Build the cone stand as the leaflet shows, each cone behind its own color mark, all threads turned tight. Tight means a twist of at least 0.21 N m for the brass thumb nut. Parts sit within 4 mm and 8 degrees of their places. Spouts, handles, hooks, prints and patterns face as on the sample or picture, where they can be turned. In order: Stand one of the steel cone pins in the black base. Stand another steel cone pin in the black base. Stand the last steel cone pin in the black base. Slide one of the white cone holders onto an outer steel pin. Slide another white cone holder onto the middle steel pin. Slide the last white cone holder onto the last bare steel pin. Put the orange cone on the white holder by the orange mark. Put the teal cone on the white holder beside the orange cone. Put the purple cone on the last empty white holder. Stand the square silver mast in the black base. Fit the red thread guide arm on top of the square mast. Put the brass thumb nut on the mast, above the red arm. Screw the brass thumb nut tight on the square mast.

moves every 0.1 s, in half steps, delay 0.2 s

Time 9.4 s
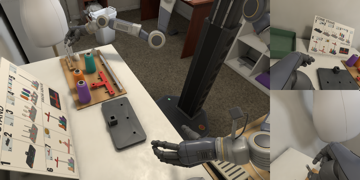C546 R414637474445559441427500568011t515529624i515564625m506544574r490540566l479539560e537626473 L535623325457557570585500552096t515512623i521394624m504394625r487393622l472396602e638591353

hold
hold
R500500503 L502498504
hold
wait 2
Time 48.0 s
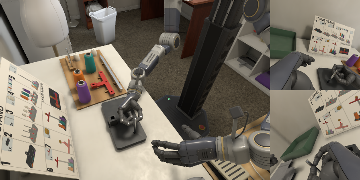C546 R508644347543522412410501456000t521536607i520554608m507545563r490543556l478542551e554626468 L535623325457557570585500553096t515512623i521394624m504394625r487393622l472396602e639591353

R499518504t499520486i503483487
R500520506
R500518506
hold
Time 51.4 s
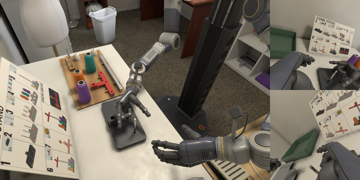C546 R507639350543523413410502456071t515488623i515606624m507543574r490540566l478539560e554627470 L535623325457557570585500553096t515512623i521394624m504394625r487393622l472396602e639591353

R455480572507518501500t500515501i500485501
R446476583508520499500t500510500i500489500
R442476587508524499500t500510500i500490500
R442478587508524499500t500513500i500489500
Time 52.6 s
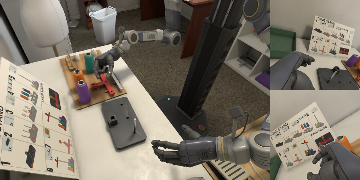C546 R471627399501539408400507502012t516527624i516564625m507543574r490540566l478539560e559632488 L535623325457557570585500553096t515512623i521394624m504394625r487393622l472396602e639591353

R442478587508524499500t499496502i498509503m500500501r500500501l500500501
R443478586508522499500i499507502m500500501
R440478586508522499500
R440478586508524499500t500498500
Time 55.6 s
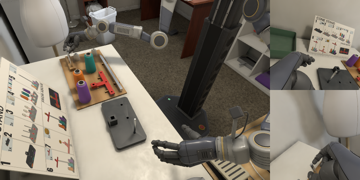C546 R416639460450560437422500563010t515529624i516564625m506544574r490540566l479539560e539625469 L535623325457557570585500553096t515512623i521394624m504394625r487393622l472396602e639591353

Rt500504500i501494500
Rt500504500i501495500
Rt500504500i501494500
Rt500502500i500495500
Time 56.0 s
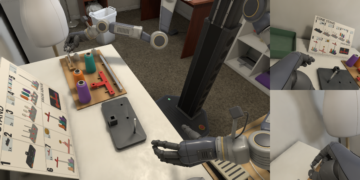C546 R416639460450560437422500563002t515534624i516558626m506544574r490540566l479539560e539625469 L535623325457557570585500553096t515512623i521394624m504394625r487393622l472396602e639591353

Rt500504499i500494498
Rt501509497i502490496m500500497r500500497l500500498
Rt501513495i502488494l501500497
Ri502489495m500500497r500500497
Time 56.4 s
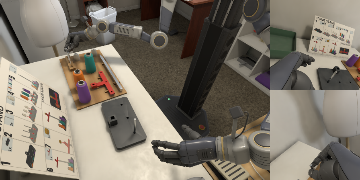C546 R416639460450560437422500563000t515535625i516555626m506544574r490540566l479539560e539625469 L535623325457557570585500553096t515512623i521394624m504394625r487393622l472396602e639591353

R500490503t501514495i502487495m500500497r500500497l501501497
R502482504t501513496m500500497r500500497
R500486503t502512496m500500497r500500497l500500498
R501494501m500500497r500500497l500500498
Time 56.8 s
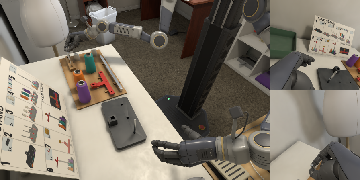C546 R416639460450560437422500563000t515537624i516554625m506544571r490540562l479539557e539625469 L535623325457557570585500553096t515512623i521394624m504394625r487393622l472396602e639591353

hold
Rm500500497r500501498l500501498
hold
Rm500500497r499501498l500501498
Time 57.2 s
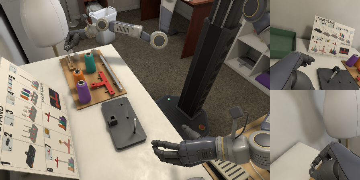C546 R416637461450560437422500563000t515537624i516554625m506544566r491540558l479540553e539625468 L535623325457557570585500553096t515512623i521394624m504394625r487393622l472396602e639591353

hold
R501500501
Rm500501499r500502499l500501499
hold
R500500503
hold
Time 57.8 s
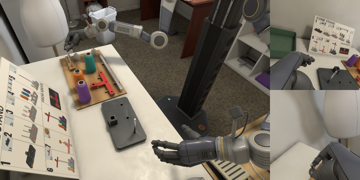C546 R416637460450560437422500563000t515537624i516554625m506545563r490543555l478542550e539625468 L535623325457557570585500553096t515512623i521394624m504394625r487393622l472396602e639591353

R500504503
R501514501
R501516501t501506498i501493498
Rt499500500i500499500
Rt500499500i500501500
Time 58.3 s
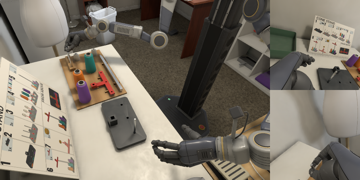C546 R416639460450560437422500563000t515537624i516554626m506545563r490543555l478542550e539625469 L535623325457557570585500553096t515512623i521394624m504394625r487393622l472396602e639591353

Rt500498500i500503500
Rt500497500i500504500
Rt500493500i499509499m500500502r500499502l500499501
Rt500494500m500497504r500498506l501498505
Rt500497500i499505500m500500505r500499504l500499504
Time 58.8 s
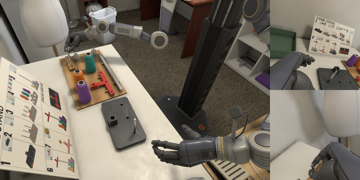C546 R416640460450560437422500563001t515535624i516556626m506545563r490543555l478542550e539625469 L535623325457557570585500553096t515512623i521394624m504394625r487393622l472396602e639591353

Rm500498505r500497504l500500504
Rm500500507r500499505l500499504
hold
Rm500501504r500501503l501499503
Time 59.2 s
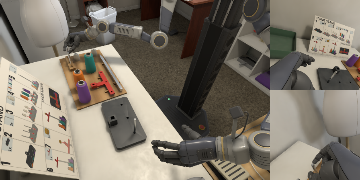C546 R416640460450560437422500563010t515529624i515565626m506543568r490541561l478541555e539625469 L535623325457557570585500553096t515512623i521394624m504394625r487393622l472396602e639591353

Rr500500502
hold
hold
hold
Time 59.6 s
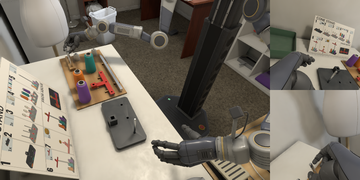C546 R416640460450560437422500563010t515529624i515565626m507543574r490540565l479539559e539625469 L535623325457557570585500553096t515512623i521394624m504394625r487393622l472396602e639591353

R500500503501500499500
Rt500504500i500495500
hold
Rt500504500i501494500
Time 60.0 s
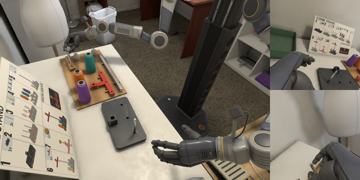C546 R416640460450560438422500563010t515529624i515565626m507543574r490540566l479539559e539625469 L535623325457557570585500553096t515512623i521394624m504394625r487393622l472396602e639591353

R500498503t500504500i501494500
Rt500504500i501494500
Rt500504500i501494500
Rt500501500
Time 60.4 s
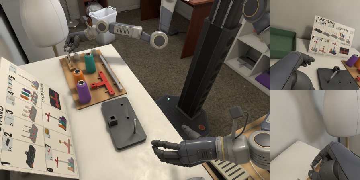C546 R416640460450560438422500563002t515534624i516558626m506543574r490540566l479539559e539625469 L535623325457557570585500553096t515512623i521394624m504394625r487393622l472396602e639591353

R500500503t501504498i501494497r500500499
Rt501510496i501490495m500500497r500500497l500500498
Rt502514495i502488494l501500497
R500498503t501513496i502489496m500500497r500500497
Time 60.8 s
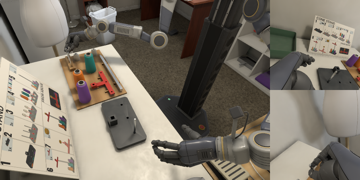C546 R416640461450560438422500563000t515534625i517554626m506543574r490540566l479539559e539625469 L535623325457557570585500553096t515512623i521394624m504394625r487393622l472396602e639591353

R501488501m500500497r500500497l501501497e496494489
R501480501i502488496m500500497r500500497
Rt502510497i502487495m500500497r500500497l500500498
R500496503m500500497r500500497l500500498
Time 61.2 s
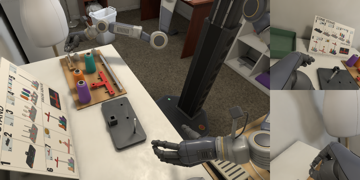C546 R416640461450561438422500563000t515537624i517554625m507544571r490540563l479539556e539624468 L535623325457557570585500553096t515512623i521394624m504394625r487393622l472396602e639591353

hold
Rt502511496m500500497r500501498l500501498
R501494501
R501474501
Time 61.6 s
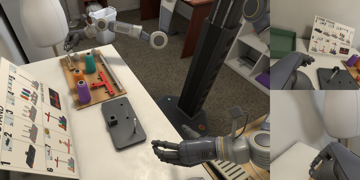C546 R416637461450560438422500563000t515536624i517554626m507544566r491540559l479540553e538624467 L535623325457557570585500553096t515512623i521394624m504394625r487393622l472396602e639591353

R501450501m500501498r499501499l500501499
R503422500
R507404498500498500500
R517400483500492500500r500502499
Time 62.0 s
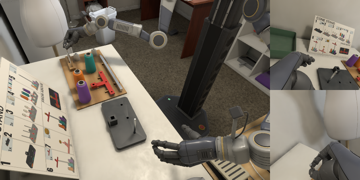C546 R416632460450560438422500563000t515536624i517554625m507544564r490541557l479541552e537623466 L535623325457557570585500553096t515512623i521394624m504394625r487393622l472396602e639591353

R532410467500486500500
R549438447500478500500
R564468434500472500500
R569494425500470500500e539514505
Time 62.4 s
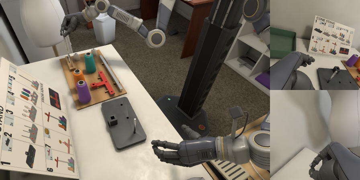C546 R420611456454561435419500558000t515536624i517554625m507545563r490543556l478542551e533618460 L535623325457557570585500553096t515512623i521394624m504394625r487393622l472396602e639591353

R569510425500470500500e543518511
R569516425499470499500e542522521
R569518425499468499500e538522523
R569518425499468501500
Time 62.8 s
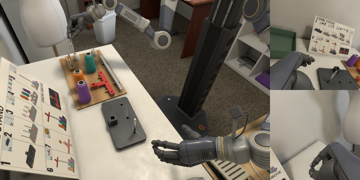C546 R434609440468561427408500540000t515536624i517554625m507545563r490543556l478542551e541621461 L535623325457557570585500553096t515512623i521394624m504394625r487393622l472396602e639591353

R569518425499470501500
R567518424499470499500
R569518422499470499500
R567518424500470500500
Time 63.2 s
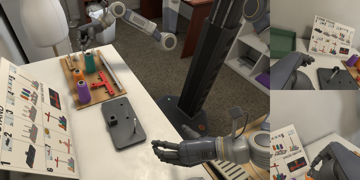C546 R450613422485560422402499518000t515536624i517554625m507545563r490543556l478542551e549626467 L535623325457557570585500553096t515512623i521394624m504394625r487393622l472396602e639591353

R569518425500468500500
R569516425499468499500
R567518424499470499500e514498496
R567516424499470501500t503511496
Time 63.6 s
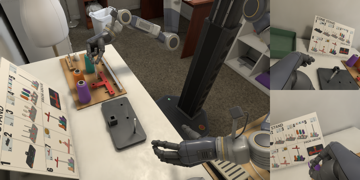C546 R466617405504560420400500495000t515536624i517554625m507545563r490543556l478542551e553628471 L535623325457557570585500553096t515512623i521394624m504394625r487393622l472396602e639591353

R569516422499470501500
R569518422500470500500
R569522422499470499500
R565530427499472499500
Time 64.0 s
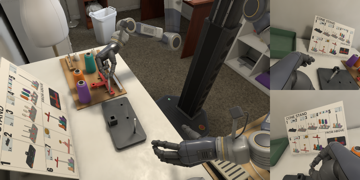C546 R480620389520560423403500475000t515536623i517554625m507545563r490543556l478542551e555627471 L535623325457557570585500553096t515512623i521394624m504394625r487393622l472396602e639591353

R560540435500474500500
R541546456499482501500
R521548479500492500500
R507532495500498500500
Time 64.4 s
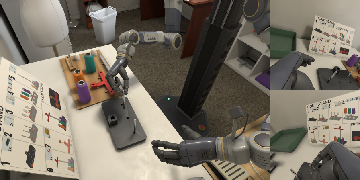C546 R497628371539560430412500452000t516536623i517554625m507545563r490543556l478542551e555626468 L535623325457557570585500553096t515512623i521394624m504394625r487393622l472396602e639591353

hold
hold
hold
hold
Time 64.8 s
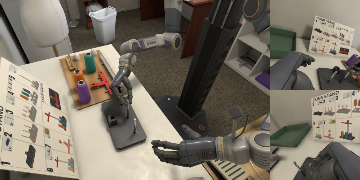C546 R500635367541560431414500449000t516536623i517554625m507545563r490543556l478542551e555627469 L535623325457557570585500553096t515512623i521394624m504394625r487393622l472396602e639591353

hold
hold
hold
R499504504
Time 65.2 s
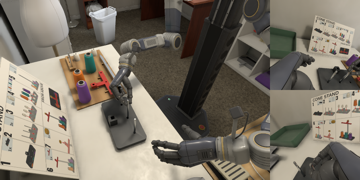C546 R500635367541560431414500449000t516536623i517554625m507545563r490543556l478542551e555627469 L535623325457557570585500553096t515512623i521394624m504394625r487393622l472396602e639591353

R498510506
R499514507
R500512506
R500506503
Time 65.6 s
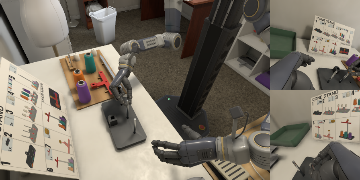C546 R499636368541560431414500449000t516536623i517554625m507545563r490543556l478542551e555627470 L535623325457557570585500553096t515512623i521394624m504394625r487393622l472396602e639591353

hold
hold
R501500501501500501500t503513496i502486494
R501502501t502516495i502484493
R501508501501500501500
